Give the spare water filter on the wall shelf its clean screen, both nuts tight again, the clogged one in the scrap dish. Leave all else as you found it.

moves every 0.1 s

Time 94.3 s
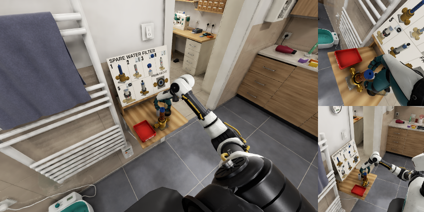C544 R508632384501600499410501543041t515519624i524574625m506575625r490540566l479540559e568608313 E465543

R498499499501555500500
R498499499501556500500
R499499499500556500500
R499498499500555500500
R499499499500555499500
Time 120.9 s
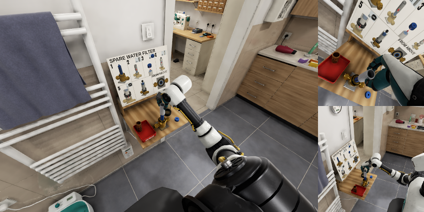C544 R508627384499600500443500582024t515525624i524565626m506565625r490543556l478541551e563615307 E465543

R500522499
R500523499
R500521499
R499516498
R499511498t500506499i499496499m500498499
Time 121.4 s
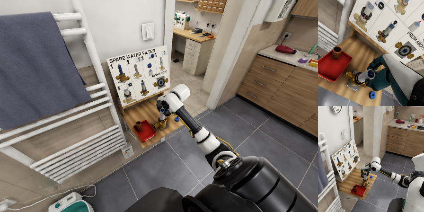C544 R508638384499600500443500582024t515525624i524565626m506565625r490543556l478541551e562619303 E465543

R499506499t501500500i500499500m500499500
Rt500498500i500502500m500502500
Rt500496500i500504500m500504500
Rt500491499i500513499m500511500r500499502l500499502
Rt500492500i500511500r501497503l501497503
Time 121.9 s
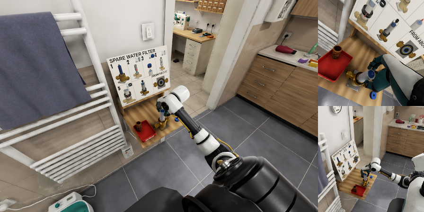C544 R508639384499600500443500582039t515518624i524573626m506572625r490542557l478541552e562620302 E465543

Rt500496500i500507499r500498506l500498505
Ri500501500r500499504l500499503
R499495499t500502500r500500503l500500502
R499490499r500500502l501500502
R500481499r500500502
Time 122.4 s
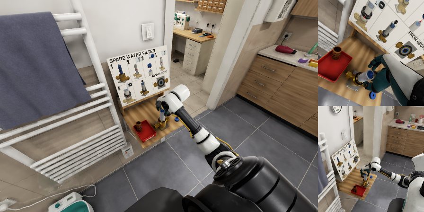C544 R508637384499600500443500582044t515517624i524577625m506576625r490540562l479539557e562620302 E465543

R502476500501501499500t500499500m500501500r500500502
R507476502501503499500r500500502l500500502
R513482504500505500500r500500502
R521493508500507500500r500500502
R529506511500509500500
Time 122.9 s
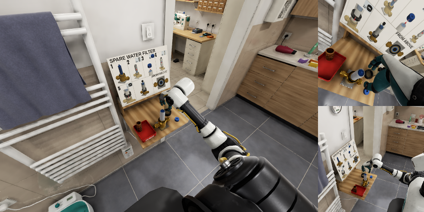C544 R513629386500600501449499586045t515516624i524577626m506577625r490540565l478539559e568614306 E465543

R534518513500510500500
R536525514500511500500
R534530513500511500500
R530533511500511500500
R522535508501510500500
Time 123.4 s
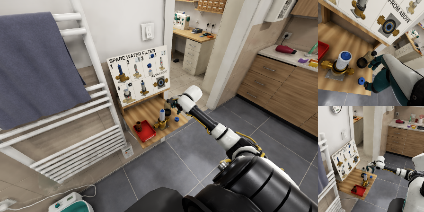C544 R531644394500600500467500594045t515516624i524577626m506577625r490540566l478539559e579609303 E465543

R515536505501509499500
R508535502500508499500
R503529501500507500500
R500521500501505500500
R500512499
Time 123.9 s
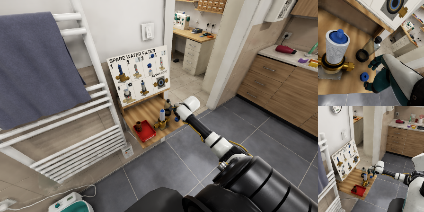C544 R534659395500600500478499598045t515516624i524577626m506577625r490540566l478539559e574616298 E465543

R500505499500501499500
R500501499500501500500
R499499499
R499499499
hold
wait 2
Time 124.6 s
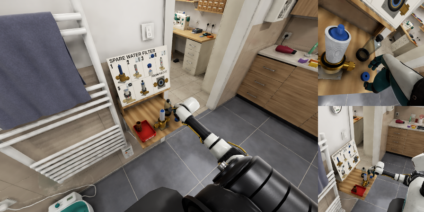C544 R534661395500600500479499598045t515516624i524577626m506577625r490540566l478539559e572617297 E465543

R499501499
R499505499
R499510499
R500513500500500499500t500505500i500495500m500496500
R500511499
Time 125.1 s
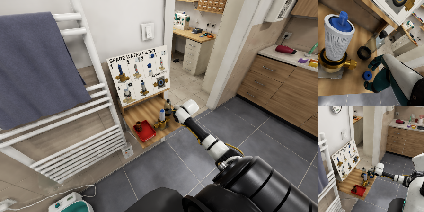C544 R534665395500600500479500598041t515518624i524574626m506575625r490540566l478539559e570619297 E465543

R499507499i500494500m500496500
R499502499500500500500t500504500i500494500m500496500
Rt500504500i500494500m500496500
Ri500494500m500496500
Rt500504500i500494500m500496500
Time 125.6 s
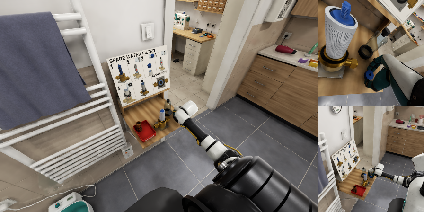C544 R534667395500600500479500598029t515523624i524566626m506569625r490540566l478539559e569620296 E465543

Rt500504500i500497500m500496500
R500497500t500499500i499500500m500496501
R500494499m500496501
R500487499500497500500t501503499i499497499m501500500
R499479499500492500500t501510499i500494499m500499499r500500499
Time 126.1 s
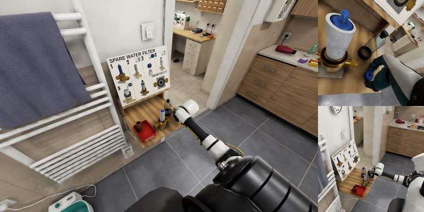C544 R534664395500600500476500597027t515523624i523565626m506565626r490540566l478539559e571619297 E465543

R500471500500485500500t501514497i500493498m500498498r500500497l501500497
R500464499500479500500i499493498m500496498
R500458499500472500500t501512497i499492498m500495498r500500497
R499455499500467501500t501513497i498491498m500494498r500500497l501501497
R498453499500464501500t501514497i498490498
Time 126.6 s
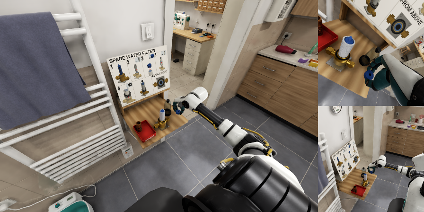C544 R534646395500600500437500578024t515526624i524564626m506565625r490540561l479539555e584604304 E465543

R497453499500464501500t502515496i498490497r500500497
R494457497499464500500m499494498r500500497l500500498
R488462495499463500500l500500498
R479471492500463501500m500494498r500501498
R471479488500463501500
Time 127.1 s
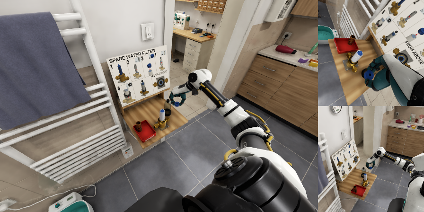C544 R528628393500600501403500526024t515525624i524564626m506565625r491540558l479540552e582593315 E465543

R465487485499464500500r499501499l500501499
R461493483499464500500
R461498484500467500500r499501499
R466500485500471500500
R474500488500477500500r500501499l500501499
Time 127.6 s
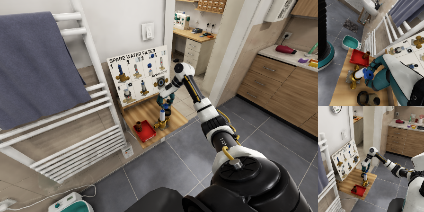C544 R511627385499600500405500470024t515525624i524564626m506565625r490541557l479541552e558601323 E465543

R483500492500484500500
R490500495500491500500
Rr500501499
hold
hold
R500498498
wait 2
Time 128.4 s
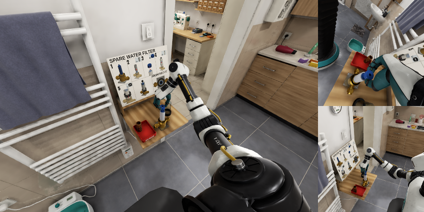C544 R507627384499600500409499459024t515525624i524564626m506565625r490543556l478542551e550602325 E465543

R500499498500500499500t501514497i499491497m500495498r500501500
R500500497
R500502496t501513497
R500503496i498492498
R500504497m500496498
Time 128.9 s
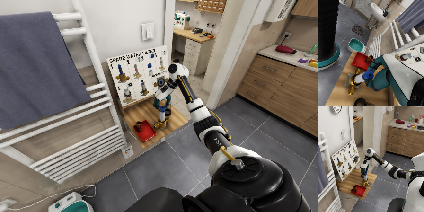C544 R508629383500600500409500459024t515525624i524564626m507565625r490543556l478542551e551603324 E465543

R500504498
R500504499
R500504499
hold
R499501498
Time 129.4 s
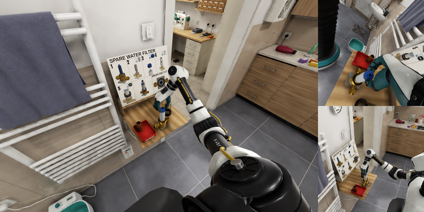C544 R508631383500600500409500459024t515525624i524564626m507565624r490543556l478542551e551604324 E465543

hold
hold
R500499499500510500500
R501499500500523500500
R501499500500538499500
R501499499500549499500
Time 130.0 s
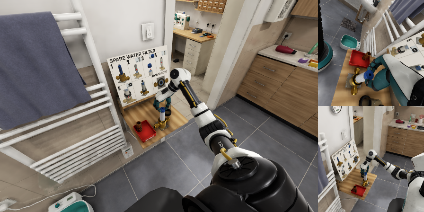C544 R508631384501600499401501486024t515525624i524564626m507565624r490543556l478542551e558606320 E465543

R501500499501554500500
R501500499501555500500
R500499499501555500500
R500499499500556500500t503511498m499495499
R500500499501556500500
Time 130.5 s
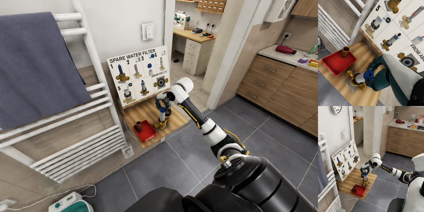C544 R507632384500600499430501571024t515526624i524565626m507566625r490543556l478542551e566614307 E465543

R500500499501555500500
R500499498500556499500
R500500498499556499500
R500500498499556499500t500512497
R500500498500558499500
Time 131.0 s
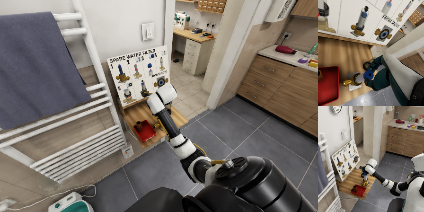C544 R508632384498600499517501598024t516526625i524565626m506565625r490543556l478542551e535626300 E465543

R500500498500558498500
R500499498499554498500
R500499498499545499500t500507499i499495499m500498500
R500499498500529499500t500501500i500499500m500499500
R500499498500510499500t500498500i500502500m500502500
